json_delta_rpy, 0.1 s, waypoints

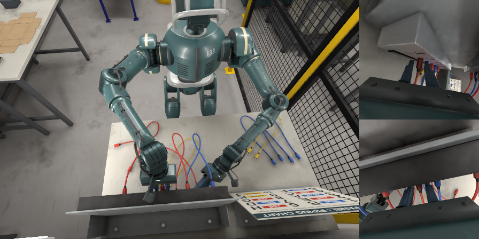R 645 -178 221, 26 0 -96, -1 -100 0, 28. L 639 -35 76, 52 -67 -53, -1 -63 78, 28. Base. Camera 751 -108 887, -49 2 -87, 7 100 -2

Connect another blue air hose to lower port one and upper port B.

{"right": {"position": {"x": -15.2, "y": 4.0, "z": 19.0}, "rotation": {"roll": -0.4, "pitch": -0.1, "yaw": -0.2}}, "left": {"position": {"x": -14.3, "y": 10.3, "z": 7.7}, "rotation": {"roll": -0.1, "pitch": -0.1, "yaw": 0.1}}, "base": {"forward": 0.4, "left": -0.7, "turn_left": 0.0}}
